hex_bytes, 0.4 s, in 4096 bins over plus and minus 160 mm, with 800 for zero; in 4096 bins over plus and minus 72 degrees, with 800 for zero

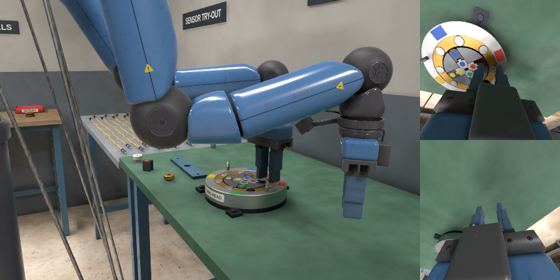R 241 241 548, 0 100 0, -31 0 -95, 31. L 136 261 769, 0 100 0, 60 0 -80, 29. Base. Camera 1188, 0 23 97, 100 0 0

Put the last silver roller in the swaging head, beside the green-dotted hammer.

800800800800800800AA69C93E17F57FE801818A3A800800800
